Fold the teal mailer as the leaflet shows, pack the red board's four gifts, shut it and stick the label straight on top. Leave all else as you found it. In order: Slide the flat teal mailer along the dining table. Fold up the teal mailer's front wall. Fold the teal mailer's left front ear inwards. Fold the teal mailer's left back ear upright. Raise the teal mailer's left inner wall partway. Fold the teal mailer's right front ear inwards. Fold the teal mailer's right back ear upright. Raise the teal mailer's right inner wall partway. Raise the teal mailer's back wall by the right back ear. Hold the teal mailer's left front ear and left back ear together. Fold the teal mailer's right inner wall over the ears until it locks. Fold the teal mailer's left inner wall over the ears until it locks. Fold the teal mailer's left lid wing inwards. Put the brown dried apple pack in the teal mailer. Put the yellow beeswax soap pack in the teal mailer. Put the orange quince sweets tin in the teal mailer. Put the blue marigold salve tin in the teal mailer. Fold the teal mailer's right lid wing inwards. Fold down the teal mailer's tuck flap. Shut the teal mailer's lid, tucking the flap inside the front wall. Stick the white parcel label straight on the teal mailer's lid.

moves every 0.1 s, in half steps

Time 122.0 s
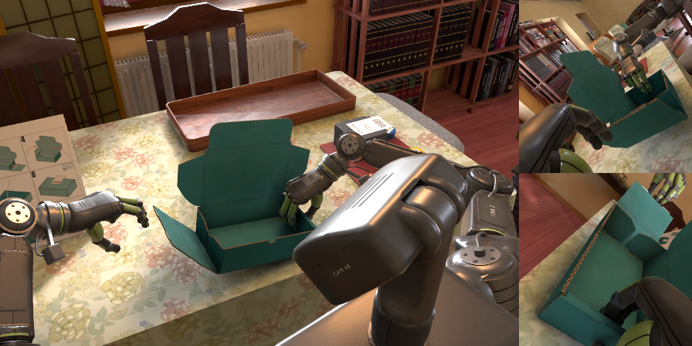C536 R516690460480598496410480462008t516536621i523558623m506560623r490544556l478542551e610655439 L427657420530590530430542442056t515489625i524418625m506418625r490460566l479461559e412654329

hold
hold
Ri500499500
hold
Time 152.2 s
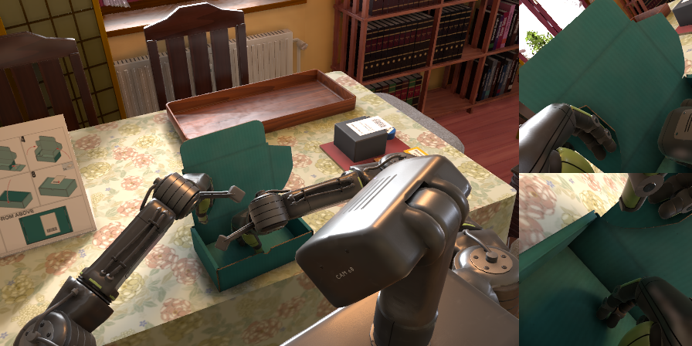C536 R487695446513599511446498584041t513519624i524576625m507574626r490540566l479539559e567648445 L462664444500597526500526403027t515475624i524432625m506433625r490460566l479461559e421647350

Rt511505500i500501501 L493506546m500498500e515490524
Rt511505499 L492506534i500499500e510498515
Rt510504499 L494506521m500495501
L497502500m500494501
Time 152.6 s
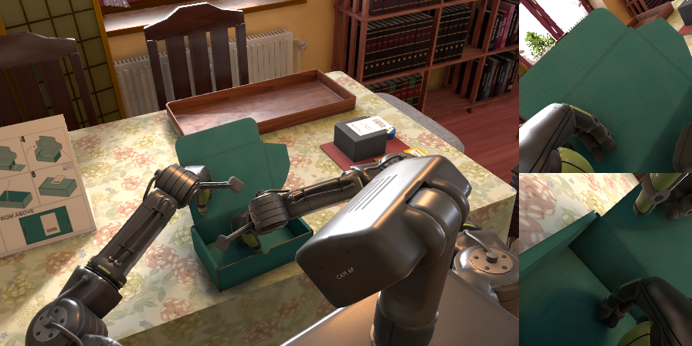C536 R487695446513599511446498584040t517520624i524576626m507574626r490540566l479539559e567648445 L461665453500597526500526403026t515475624i524432625m506436624r490460566l479461559e424646354

L499498472m500493502
Ri499500500 L499496450m500493501
Rt505502500i499500500 L497496445m500496501
Rt503501501 L487500442499502498500
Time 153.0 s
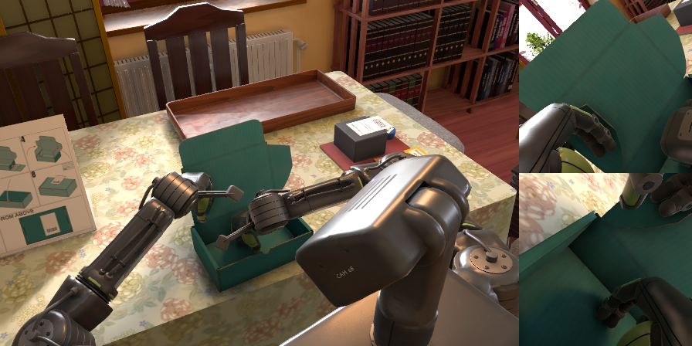C536 R487695446512599511446498584038t520522623i523576625m507574626r490540566l479539559e567648445 L461664444500596526499526404029t515474624i524431625m506429625r490460566l479461559e420646348

Rt502500501i500499500 L467506438499508498500
Rt500499502 L445508450497516500500m500501500
Rt499499502 L429506477498524501500m500502500
Rt498498502i501499501 L423494485500524500500m500503500
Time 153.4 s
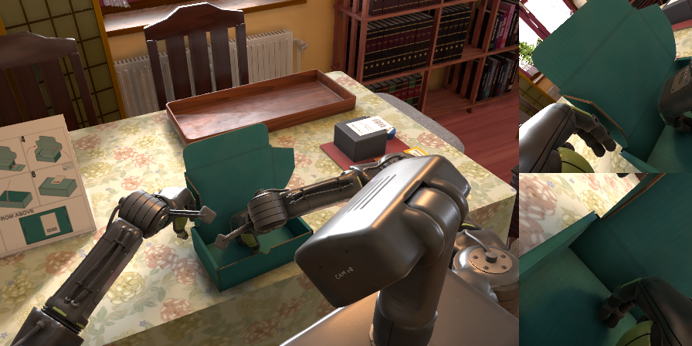C536 R487695445513599510446499584037t520523624i523576625m507574626r490540566l479539559e567648445 L451665433502597526489526404029t515475624i524431625m506429626r490460566l479461559e413648334

Rt497497501i501498500 L423478469499518498500e480488441
Rt496497501 L433468445497514500500
Rt495496501i502499500 L449466427493514501500m500501499
Rt495496501 L460468418489512502500
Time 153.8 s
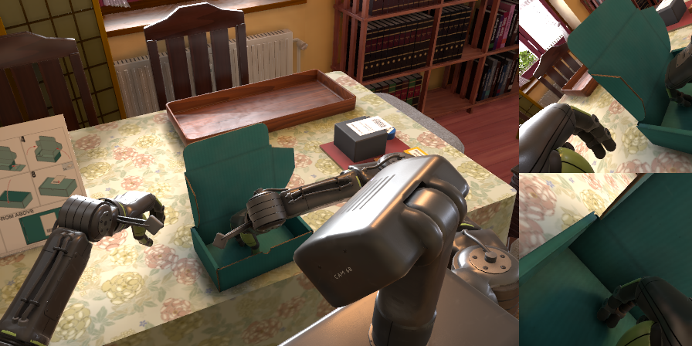C536 R487695446513599509446499584037t520522624i523575625m507574626r490540566l479539559e567648445 L438660424506597524479525406028t515474624i524431625m506431626r490460566l479461559e409645321

Rt494496501 L459470417487512503500
Rt493495501 L467480436490510504500
L483492472
Rt492494501
